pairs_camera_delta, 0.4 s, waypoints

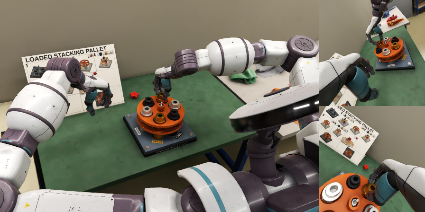R 13 -57 1274, -7 77 63, -46 -59 66, 25, tips 22 34 153, 34 78 154, 8 82 155. L -241 5 1123, -7 77 63, -55 50 -67, 47, tips 22 -25 153, 34 -91 154, 9 -92 155. Base. Camera 921, 8 -77 -63

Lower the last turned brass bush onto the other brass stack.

R: position x=+0 y=+6 z=+4 grip=-14 thumb thumb_x=+2 thumb_y=+31 thumb_z=-11 index index_x=-2 index_y=-14 index_z=-5 middle middle_x=+0 middle_y=-17 middle_z=-7 | L: position x=+0 y=+0 z=+0 rotation rx=-0.1 ry=+0.1 rz=-0.1 grip=+1 thumb thumb_x=+0 thumb_y=+1 thumb_z=+0 index index_x=+0 index_y=-1 index_z=+0 middle middle_x=+0 middle_y=+0 middle_z=+0 | base forward=+0 left=+0 turn_left=+0.0
